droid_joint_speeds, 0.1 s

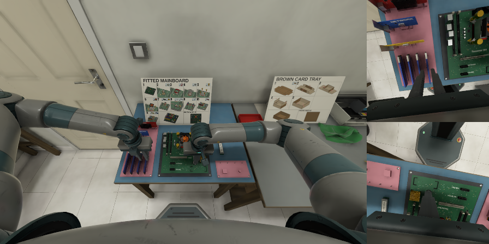R joints 56 27 -89 124 -123 95 93, 397 -65 45, 0 0 -100, -4 100 0, 0. L joints 78 45 -111 133 -117 75 -87, 403 200 77, 0 0 -100, 1 -100 0, 22. Torso joints 802. Base. Head 0 52. Camera 131 1 720, 61 0 -79, 0 -100 0

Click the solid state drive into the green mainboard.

[0.32, 0.18, -0.16, 0.07, 0.22, -0.20, -1.51, 1.00, 0.00, 0.00, 0.00, 0.00, 0.00, 0.00, 0.00, 0.83, 0.000, 0.000, 0.000, 0.00, 0.00, 0.00]
